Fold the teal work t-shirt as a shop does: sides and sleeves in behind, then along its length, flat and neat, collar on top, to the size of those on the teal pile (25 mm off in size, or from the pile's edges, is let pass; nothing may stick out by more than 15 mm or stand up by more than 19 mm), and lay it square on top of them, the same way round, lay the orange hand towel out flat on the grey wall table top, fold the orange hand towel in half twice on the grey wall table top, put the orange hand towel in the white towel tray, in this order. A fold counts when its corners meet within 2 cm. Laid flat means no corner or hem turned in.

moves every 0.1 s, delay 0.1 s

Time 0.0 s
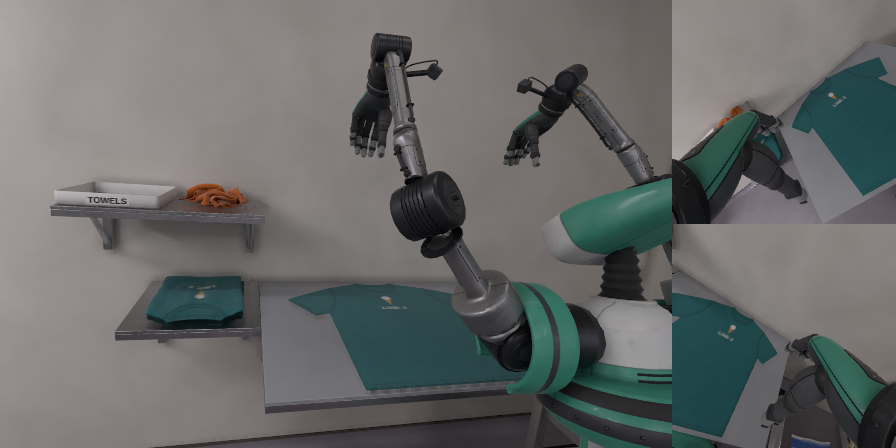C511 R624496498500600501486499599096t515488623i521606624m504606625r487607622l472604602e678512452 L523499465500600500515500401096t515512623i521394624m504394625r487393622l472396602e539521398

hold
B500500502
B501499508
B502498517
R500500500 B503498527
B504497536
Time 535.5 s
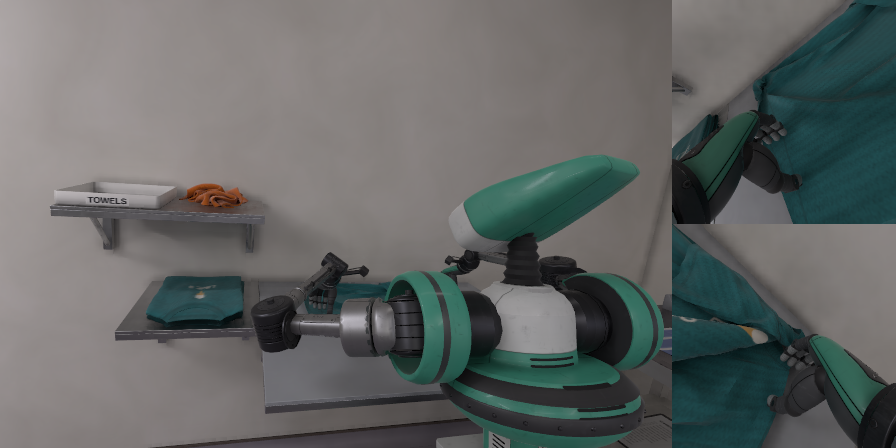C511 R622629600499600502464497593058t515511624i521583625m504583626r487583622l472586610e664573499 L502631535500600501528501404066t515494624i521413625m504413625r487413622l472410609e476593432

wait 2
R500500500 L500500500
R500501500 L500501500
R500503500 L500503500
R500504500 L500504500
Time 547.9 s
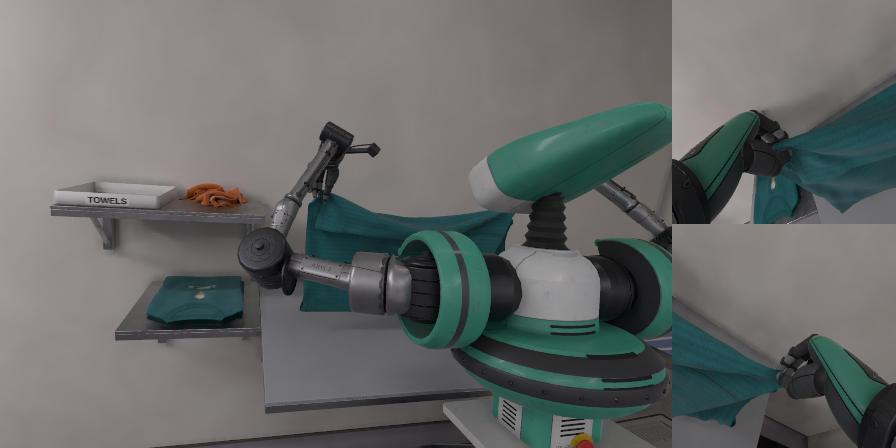C511 R642529539494596529479470593000t516547622i520560626m504558625r487553622l473555609e708539462 L494532506494596528522529407000t517454621i522438625m503440624r488444622l472442609e472554419

R500480501e498482500 L500480501e504482499
R500479500e498481500 L500479500e504480499
R500479500e498480499 L500478500e503479498
R500480500e498481500 L500479500e503480499
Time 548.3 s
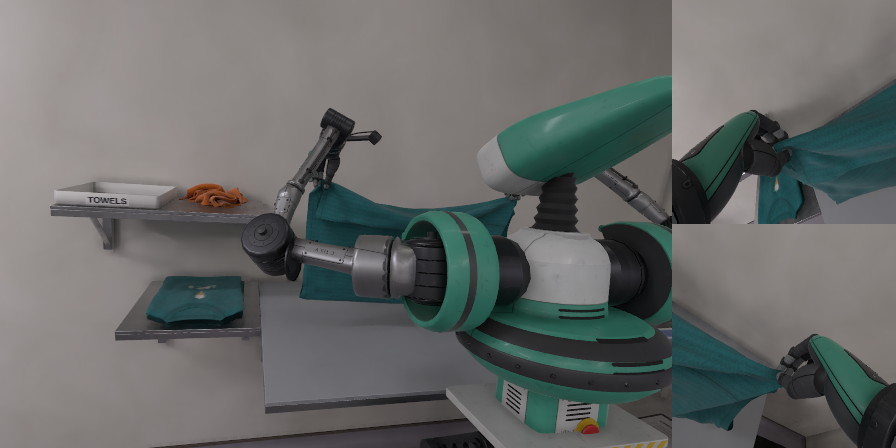C511 R642522539494596529479470593000t516547622i520560626m504558625r487553622l473555609e707532462 L494524506494596528521529407000t517454621i522438625m503440624r488444622l472442609e474546419

R500480500e497483501 L500481500e503482500
R500481501e497484501 L500481501e503483500
R500482501499500500500e497485501 L500482501e503484500
R500483500e498485501 L500482500e503483500
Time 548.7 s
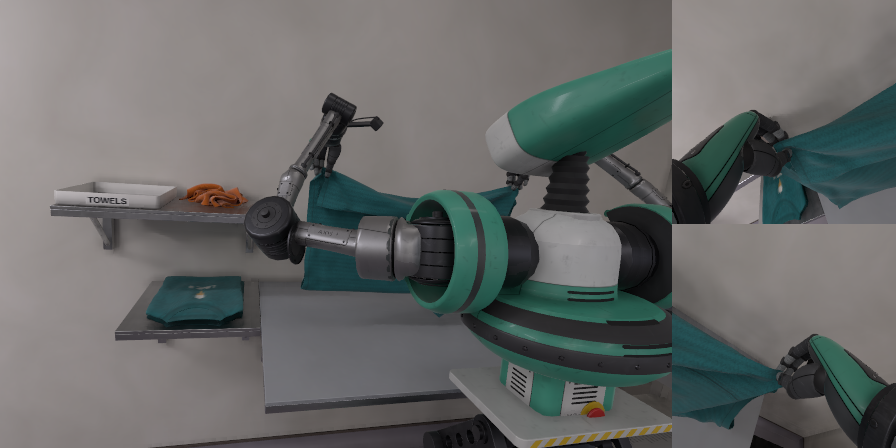C511 R642514539494596529479470593000t516547622i520560626m504558625r487553622l473555609e706524462 L494516506494596528522529407000t517454621i522438625m503440624r488444622l472442609e475539419

R500481500e497484501 L499481500e503483500
R500482500e498486501 L499482500e503484501
R500483500e497488502 L500484500e504486502
R500486501e498489501 L500486501e503486500
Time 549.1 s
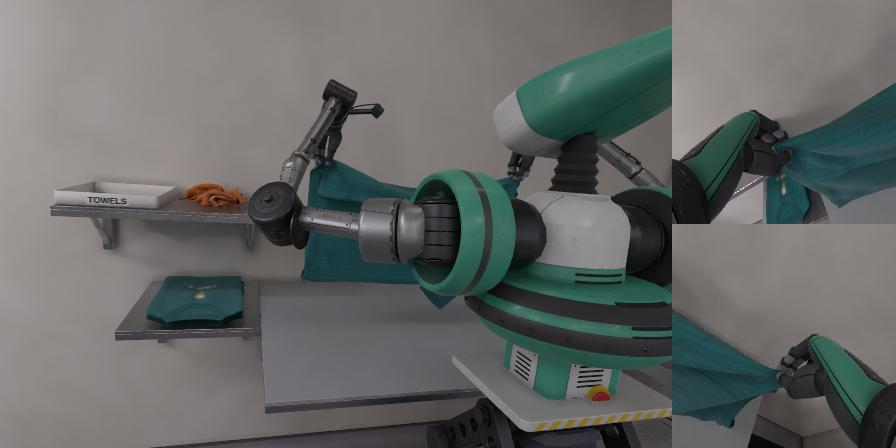C511 R642506539494596528479471594000t516547622i520560626m504558625r487553622l473555609e705518463 L494509507494596528521529407000t517454621i522438625m503440624r488444622l472442609e476532419

R499489501e498491501 L500489501e503488499
Re498499503 L500496500499500500500e503495502
hold
hold
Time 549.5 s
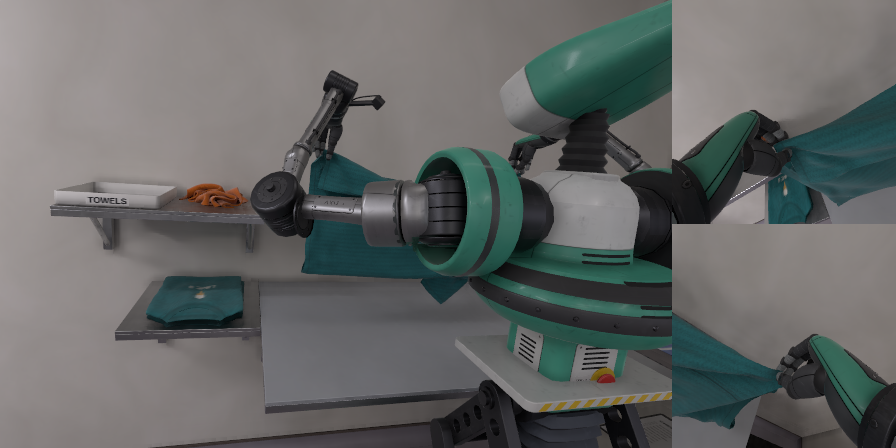C511 R642502540494596528479471593000t516547622i520560626m504558625r487553622l473555609e704515464 L494504507494596528521529407000t517454621i522438625m503440624r488444622l472442609e478528419

hold
hold
hold
hold
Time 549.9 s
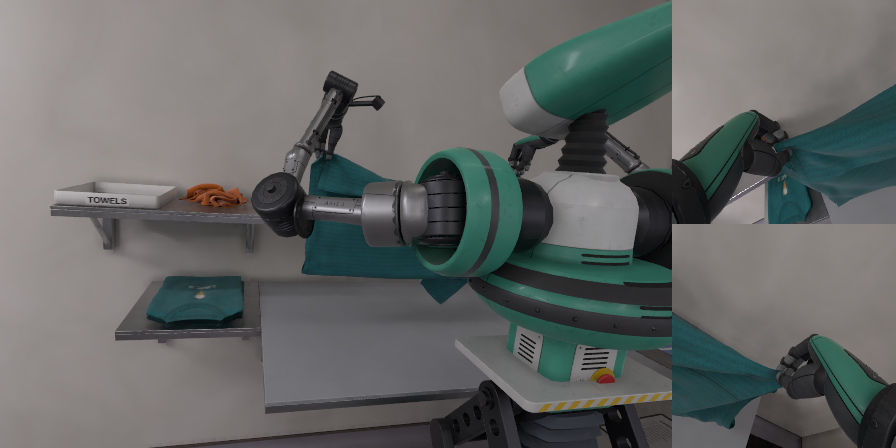C511 R642503540494596528479471594000t516547622i520560626m504558625r487553622l473555609e704516464 L494505507494596527521528406000t517454621i522438625m503440624r488444622l472442609e478528420

hold
hold
hold
hold
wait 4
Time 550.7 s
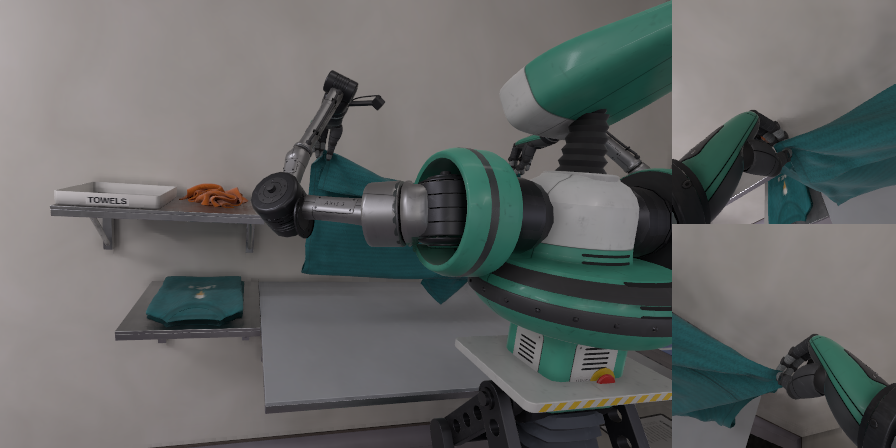C511 R642502540494596528479471594000t516547622i520560626m504558625r487553622l473555609e704516464 L494505507494596527521528406000t517454621i522438625m503440624r488444622l472442609e478528420

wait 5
R501499498 L500499498
R503499495 L500499495
R505499491500499500500 L500498489501500500500
R507499486 L500498484
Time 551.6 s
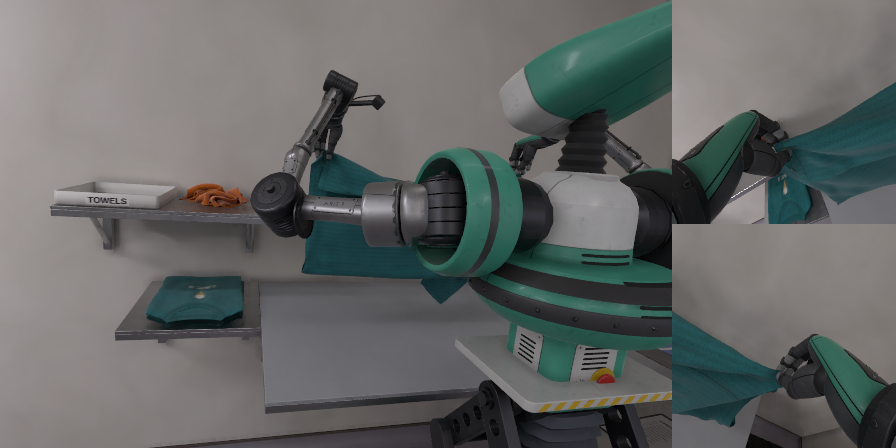C511 R643502539494596528479471594000t516547622i520560626m504558625r487553622l473555609e705516463 L494505506494596527521528406000t517454621i522438625m503440624r488444622l472442609e478528419

R509499482500499501500 L500498480501500500500
R510499479 L501499478
R509499478 L502498477501500500500
R507499478500500500500 L503499477i498518493
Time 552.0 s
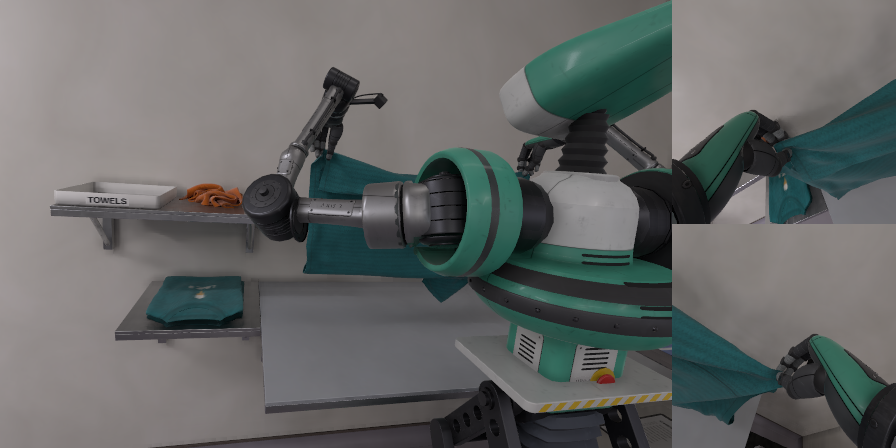C511 R646503532493596528478471593000t516547622i520560626m504558625r487553622l473555609e709516458 L495504498494596529521529407000t517454621i522438625m503440624r488444622l472442609e475529414

R506500478 L503500477
R505502479 L503502478
R505504481 L503504480
R504505483 L503505483
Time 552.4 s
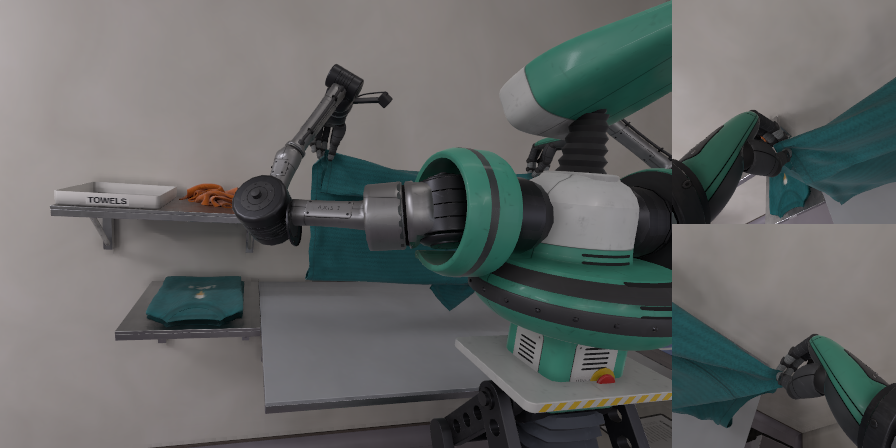C511 R649503523494596529478471593000t516547622i520560626m504558625r487553622l473555609e714516451 L496505489493595530521530407000t516454621i521438625m503440624r488444622l472442609e473529406

R503504488 L502504488
R502502493 L502502493
R501501497 L501501497
hold
